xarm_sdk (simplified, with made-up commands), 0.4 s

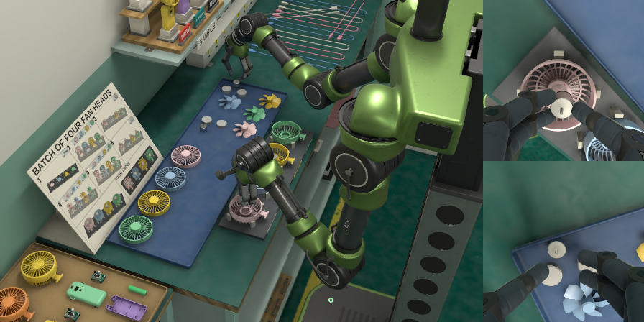R 670 -519 65, -1 1 -100, -97 22 1, 29, tips 0 -24 145, 12 23 146, -12 23 147. L 418 56 80, 1 0 -100, 65 -76 1, 15, tips 0 17 145, 12 -16 147, -12 -15 147. Base. Camera -18 1197 1348, 27 -68 -68, -93 -37 0
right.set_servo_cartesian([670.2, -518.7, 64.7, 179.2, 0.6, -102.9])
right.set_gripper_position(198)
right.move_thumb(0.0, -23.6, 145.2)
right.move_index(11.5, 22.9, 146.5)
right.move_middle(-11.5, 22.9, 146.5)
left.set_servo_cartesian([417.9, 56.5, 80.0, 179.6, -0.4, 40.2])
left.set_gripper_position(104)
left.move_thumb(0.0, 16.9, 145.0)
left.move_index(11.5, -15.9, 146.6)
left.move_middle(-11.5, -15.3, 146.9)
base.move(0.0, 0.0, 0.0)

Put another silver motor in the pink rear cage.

right.set_servo_cartesian([677.8, -528.0, 61.2, 180.1, 0.2, -104.8])
right.set_gripper_position(203)
right.move_thumb(0.0, -24.7, 145.5)
right.move_index(11.5, 23.6, 146.6)
right.move_middle(-11.5, 23.0, 146.5)
left.set_servo_cartesian([413.5, 61.0, 78.4, 179.9, -0.3, 40.2])
left.set_gripper_position(7)
left.move_thumb(0.0, 10.9, 143.0)
left.move_index(11.5, -10.6, 144.7)
left.move_middle(-11.5, -10.1, 145.1)
base.move(0.0, -0.1, 0.0)
